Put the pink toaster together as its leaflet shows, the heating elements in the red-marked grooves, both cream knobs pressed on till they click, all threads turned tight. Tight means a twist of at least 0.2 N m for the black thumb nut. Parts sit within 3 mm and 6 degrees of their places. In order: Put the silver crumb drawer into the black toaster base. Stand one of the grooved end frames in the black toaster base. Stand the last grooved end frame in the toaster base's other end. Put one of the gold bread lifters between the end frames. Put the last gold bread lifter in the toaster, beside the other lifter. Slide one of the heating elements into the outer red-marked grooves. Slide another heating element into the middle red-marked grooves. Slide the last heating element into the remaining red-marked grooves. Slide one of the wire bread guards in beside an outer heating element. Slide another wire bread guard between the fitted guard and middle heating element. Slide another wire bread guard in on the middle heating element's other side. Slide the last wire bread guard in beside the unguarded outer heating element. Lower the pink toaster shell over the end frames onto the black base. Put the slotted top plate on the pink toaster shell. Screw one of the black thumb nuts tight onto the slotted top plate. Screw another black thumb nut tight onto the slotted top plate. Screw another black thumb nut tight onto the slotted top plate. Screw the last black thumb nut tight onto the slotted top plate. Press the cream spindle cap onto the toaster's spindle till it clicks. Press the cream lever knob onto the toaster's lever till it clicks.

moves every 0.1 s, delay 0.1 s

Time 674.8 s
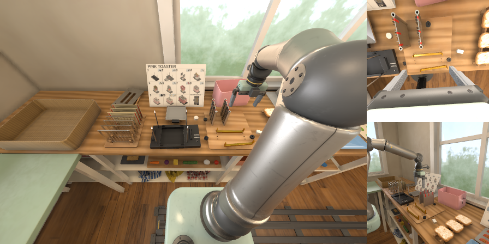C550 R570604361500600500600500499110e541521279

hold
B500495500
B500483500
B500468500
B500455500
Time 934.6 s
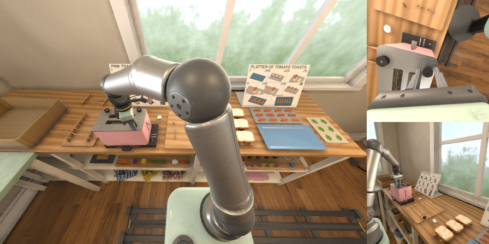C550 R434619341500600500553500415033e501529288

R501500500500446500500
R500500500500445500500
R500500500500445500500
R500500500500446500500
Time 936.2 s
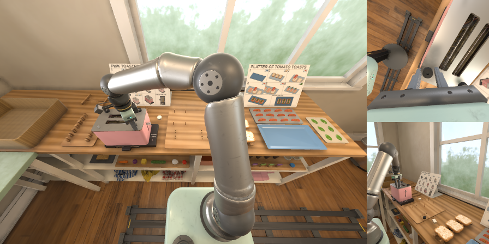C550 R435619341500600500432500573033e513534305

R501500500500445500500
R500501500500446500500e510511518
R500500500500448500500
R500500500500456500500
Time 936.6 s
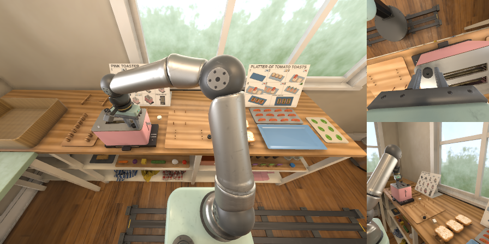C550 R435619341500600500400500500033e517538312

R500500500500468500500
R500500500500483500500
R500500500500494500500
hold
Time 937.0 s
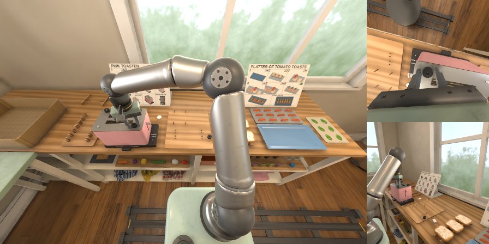C550 R435619341500600500405500469033e519540314

hold
R500501500500513500485
R500500500500527500500
R499500500500540500500
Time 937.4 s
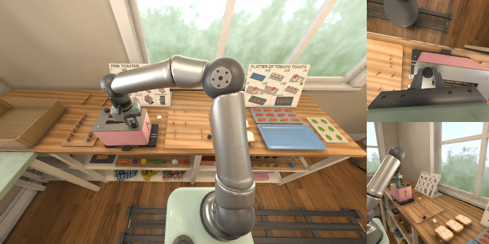C550 R435619341500600500401500488026e518538312

R499500500500550500500
R499500500500554500500
R499500500500554500490
R499500500500554500500
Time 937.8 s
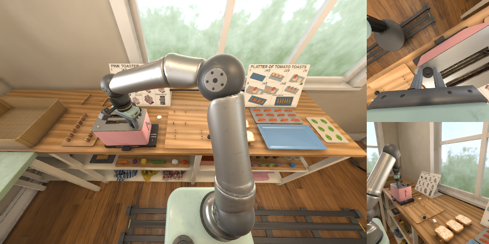C550 R435619341500600500422500562025e514534306

R499500500500555500500
R499500500500555500500
R499500500500554500500
R499500500500554500500e494496491
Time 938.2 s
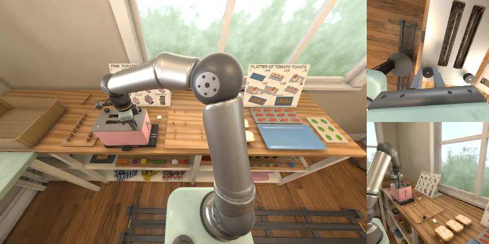C550 R435619341500600500494500600025e510532300

R499500500500555500500
R499500500500555500500
R499500500500554500500
R499500500500554500500
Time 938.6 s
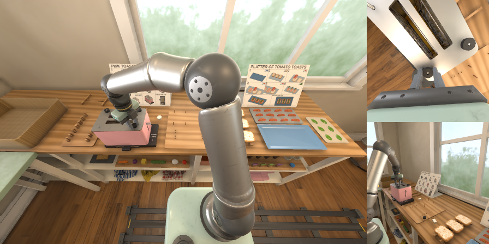C550 R435619341500600500570500571025e507530296

R499500500500554500500
R499500500500554500500
R499500500501555500500
R499500500500555500500
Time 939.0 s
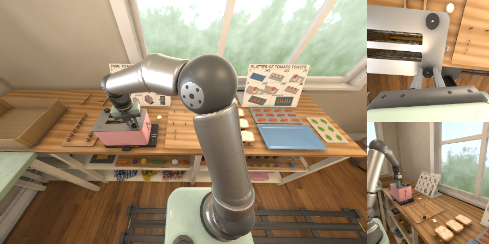C550 R435619341500600500600500496025e504529292

R499500500500554500500
R499499500500554500500
R499499500500555500500
R499499500500555500500
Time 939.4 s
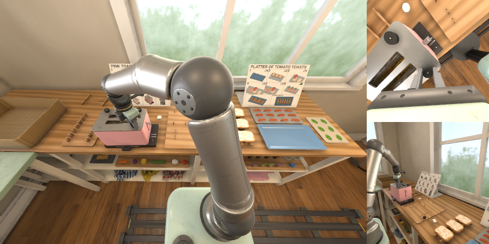C550 R435619341500600500564500423025e501529288

R499499500500554500500
R499499500500554500500
R499499500500553500500
R499499500500544500500
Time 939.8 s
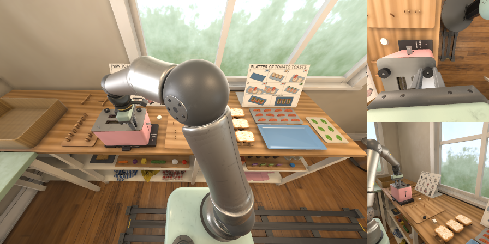C550 R435619341500600500487500401025e499529285

R499499500500532500500
R499499500500518500500
hold
hold
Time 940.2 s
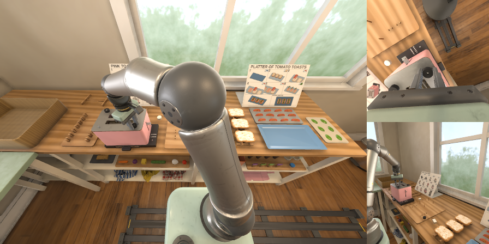C550 R435619341500600500457500410025e498529284

R499499500500488500510
R499499500500475500508e505500506
R501500500500461499500
R501501500500450500500
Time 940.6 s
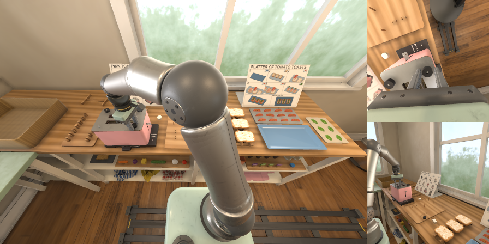C550 R435619341500600500491500400033e499529286

R500501500500446500500
R500500500500446500500
R500500500500446500500
R500500500500446500500
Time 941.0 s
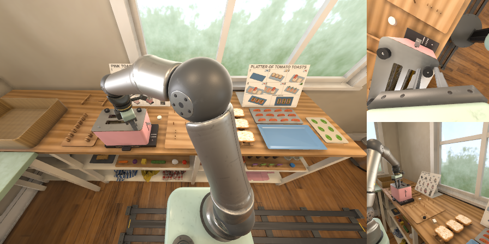C550 R435619341500600500567500426033e502529289

R500500500500445500500
R500500500500445500500
R500500500500446500500
R500500500500446499500
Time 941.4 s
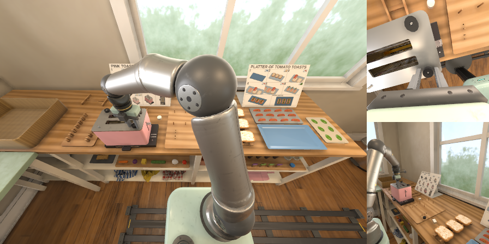C550 R435619341500600500600500500033e504529292

R500500500500445499500
R500500500499445500500
R500500500499446500500
R500500500500446500500e509503512
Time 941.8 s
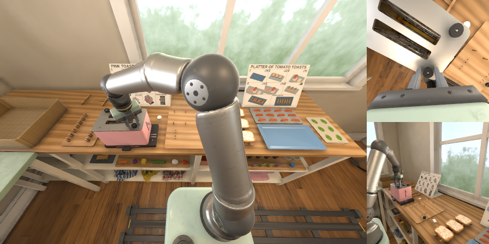C550 R435619341500600500567500574033e507530295

R500500500500445500500
R501500501500445500500
R500500500500446500500
R500500499500446500500
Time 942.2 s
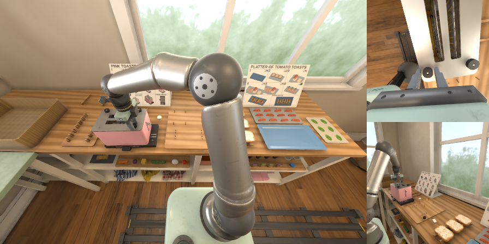C550 R435619341500600500490500599033e511532301

R500501500500446500500
R500500500500445500500
R500500500500445500500
R500500500500446500500
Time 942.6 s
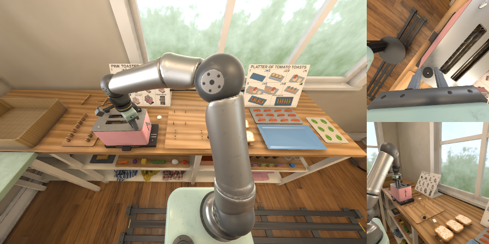C550 R435619341500600500419500559033e514535306

R500500500500446500500e510510517
R500500500500447500500
R500500501500458500500
R500500500500470500500
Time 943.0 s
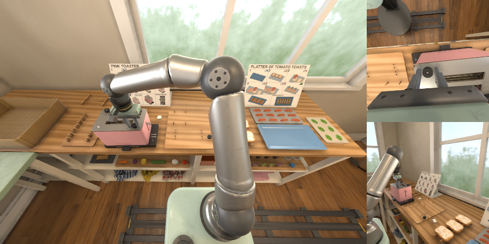C550 R435619341500600500401500488033e518539312

R500500500500484500500
hold
hold
hold
R500501500500511500485
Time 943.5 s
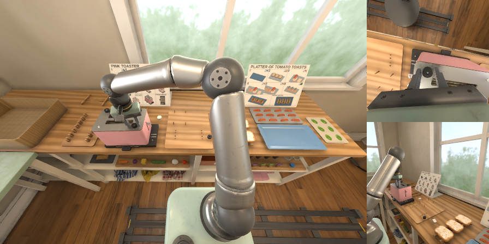C550 R435619341500600500404500474033e518539314

R500500500500525500500
R499500499500538500500
R499500499500549500500
R499500499500554500500
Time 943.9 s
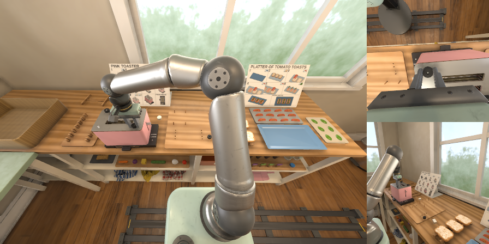C550 R435619341500600500402500518026e516536309

R499500499500555500490
R499500499500554500500
R499500499500554500500
R499500500500555500500
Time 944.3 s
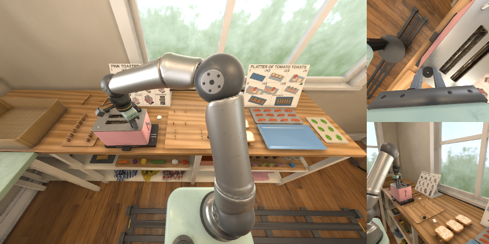C550 R435619341500600500447500585026e512533302

R499500500500555500500
R499500500500554500500e494496491
R499500500500554500500
R499500500500555500500
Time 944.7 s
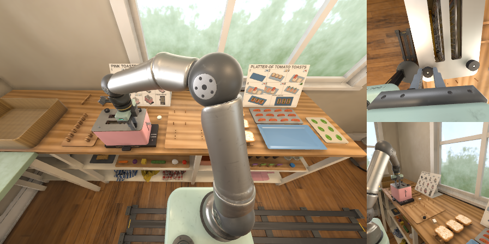C550 R435619341500600500527500596026e509531298

R499500500500555500500
R499500500500555500500
R499500500500554500500
R499500500500554500500
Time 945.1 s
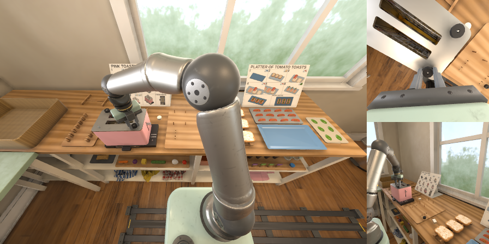C550 R435619341500600500590500544026e505530293

R499500500500555500500
R499500500500555500500
R499499500500554500500
R500499500500554500500
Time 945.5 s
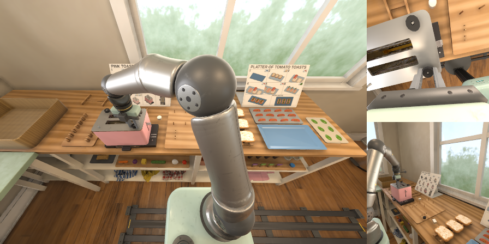C550 R435619341500600500593500463026e502529290

R500499500500555500500
R500499500500555500500
R500499500500555500500
R500499500500554500500
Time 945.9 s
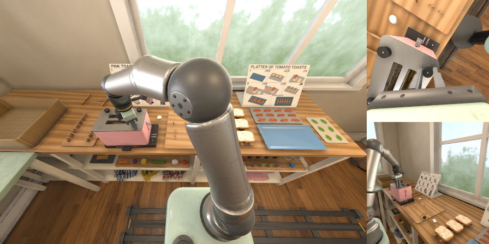C550 R435619341500600500535500406026e500529286

R500499500500552500500
R500499500500543500500
R500499500500530500500
R500499500500516500500
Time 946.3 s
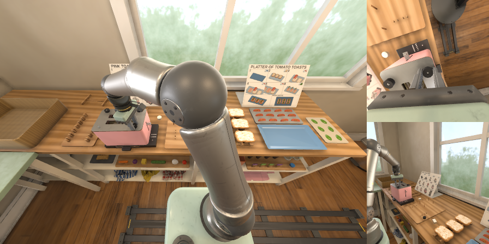C550 R435619341500600500466500406026e498529284

hold
hold
hold
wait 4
R500498499500490500510
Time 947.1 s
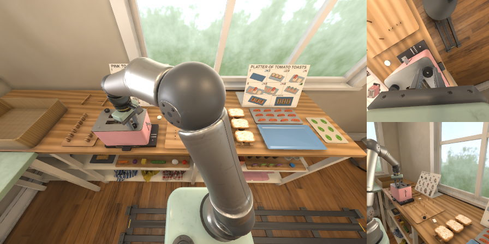C550 R435619341500600500458500409026e498529284

R500498499500478500507
R500498500500464500500
R500498500500452500500e507501509
R500498500500446500500
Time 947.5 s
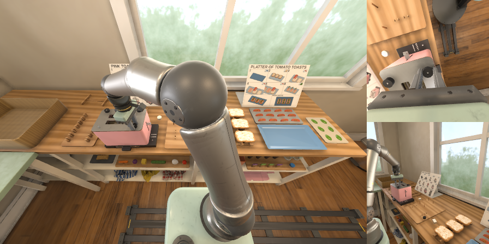C550 R435619341500600500498500400026e500529286

R500499500500445500500
R500501499500445499500
R500501500500445499500
R500500500499446500500
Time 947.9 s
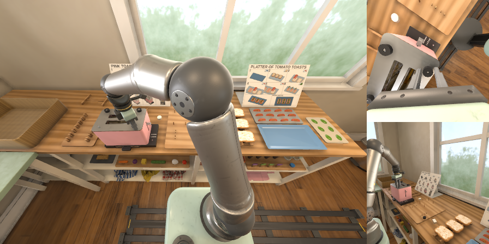C550 R435619341500600501573500432033e502529289

R501500500499446500500
R500500500500446500500
R500500500500446500500
R500500500500445500500
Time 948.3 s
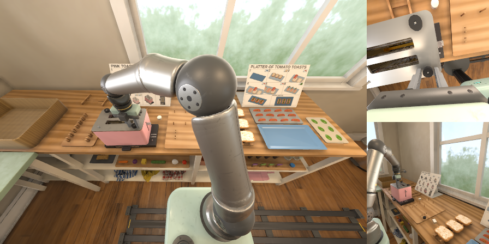C550 R435619341500600500600500508033e505529292

R500500500500445500500
R500500500500446500500
R500500500500446500500
R500500500500446500500e508504513
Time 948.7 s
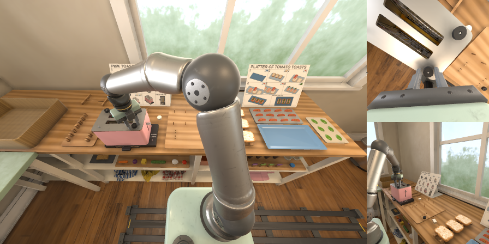C550 R435619341500600500561500579033e508530296

R500500500500446500500
R500501501500445500500
R500500499500445500500
R500500500500446500500
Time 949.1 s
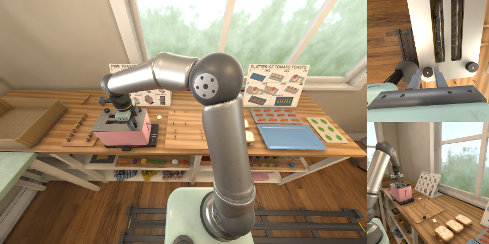C550 R435619341500600500482500598033e511532301

R501500500500446500500
R500500500500446500500
R500500500500446500500
R500500500500445500500
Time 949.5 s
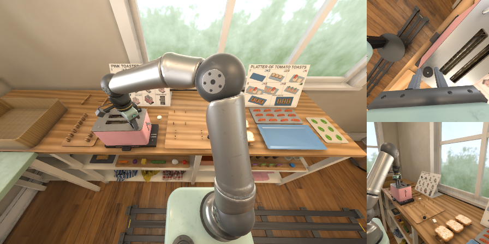C550 R435619341500600500415500553033e515535307

R500500500500447500500e509511517
R500500500500459500500
R500500500500472500500
R500500499500486500500
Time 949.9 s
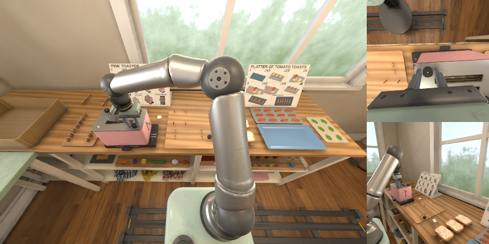C550 R435618341500600500401500486033e518539312

hold
R500500500500500500500
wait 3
R500501500
hold
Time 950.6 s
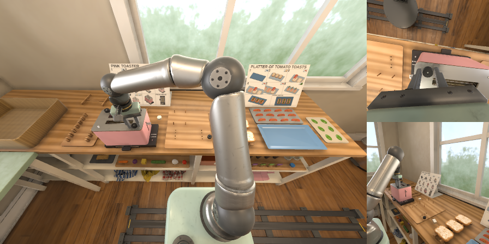C550 R435619341500600500402500478033e518539313

hold
hold
R500500500500510500485
R500500500500522500500
R499500500500536500500
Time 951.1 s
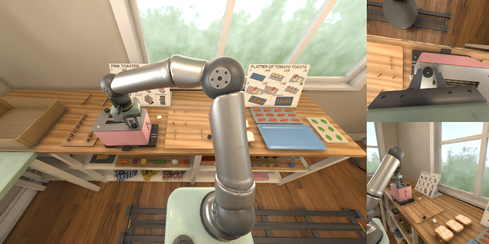C550 R435619341500600500401500489026e517538311

R499500500500549500500
R500500500500554500500
R500500500500554500490
R500500500500554500500
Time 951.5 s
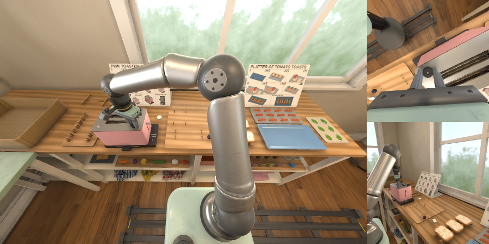C550 R435619341500600500419500558025e514534305

R500500500500555500500
R500500500500555499500
R500500500500554499500
R500500500500554500500
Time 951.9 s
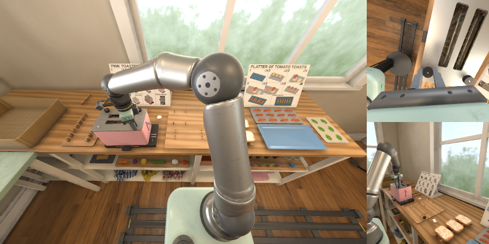C550 R435619341500600500489500599025e510531299

R500500500500555500500e494497492
R500500499500555500500
R500500499500554500500
R500500499500554500500
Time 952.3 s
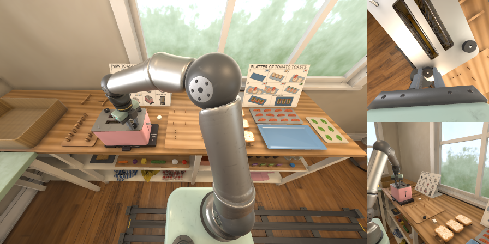C550 R435619341500600500566500575025e507530295

R500500499500554500500
R500500499500555500500
R500500499500555499500
R500500499500554499500
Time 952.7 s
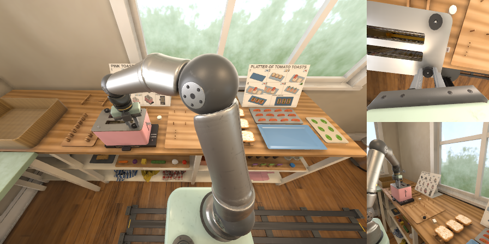C550 R435619341500600500600500501025e504529291

R500500499500554500500
R500500499500554500500
R499500499500555500500
R499500499500555500500
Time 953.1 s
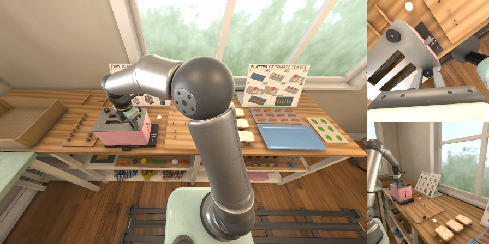C550 R435619341500600500568500427025e501529288

R499500499500554500500
R500499499500554500500
R500499500500552500500
R499499499500542500500
